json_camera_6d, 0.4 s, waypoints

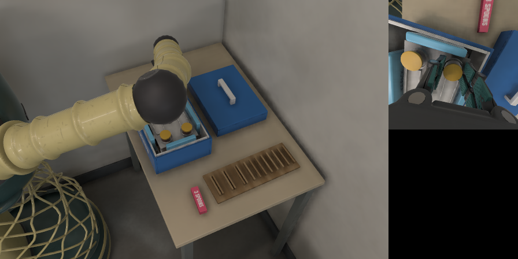R -92 -126 1402, 0 61 79, 91 -32 25, 43. Base. Camera 1161, 0 -61 -79
{"arm": {"position": [-0.092, -0.126, 1.402], "rotation": [-0.410, -0.723, 0.555, 0.912, -0.325, 0.251], "gripper": 0.043}, "base": [0.000, 0.000, 0.000]}

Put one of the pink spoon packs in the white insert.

{"arm": {"position": [-0.092, -0.141, 1.379], "rotation": [-0.411, -0.726, 0.552, 0.912, -0.330, 0.244], "gripper": 0.043}, "base": [0.000, 0.000, 0.001]}
